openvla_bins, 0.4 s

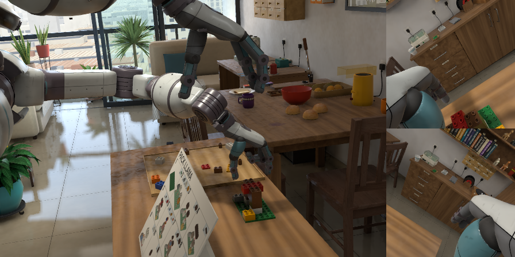R 54 -82 842, 7 95 30, 98 -13 18, 119, tips 21 -14 152, 30 130 154, 6 130 155. L 183 135 1365, 8 95 30, -98 12 -14, 57, tips 22 -5 153, 22 -110 154, 9 -55 92. Base. Camera 684, -7 -95 -30

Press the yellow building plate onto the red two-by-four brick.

128 128 128 128 128 128 255 128 128 128 128 128 128 128 128 128 121 114 175 129 139 132 69 130 118 114 130 139 114 128 128 128 128 128 128
